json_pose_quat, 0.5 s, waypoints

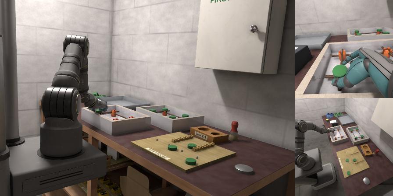R 437 448 881, 27 71 -65, 94 -35 1, 30, tips 12 9 105, 12 67 105, 6 37 54. Camera -231 -779 1199, 63 76 -17, 78 -63 6
{"arm": {"position": [0.437, 0.448, 0.881], "rotation": [0.233, -0.745, -0.522, -0.344], "gripper": 0.030, "thumb": [0.012, 0.009, 0.105], "index": [0.012, 0.067, 0.105], "middle": [0.006, 0.037, 0.054]}}

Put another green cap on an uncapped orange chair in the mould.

{"arm": {"position": [0.437, 0.448, 0.901], "gripper": 0.034, "thumb": [0.012, 0.008, 0.105], "index": [0.012, 0.071, 0.105], "middle": [0.006, 0.037, 0.061]}}
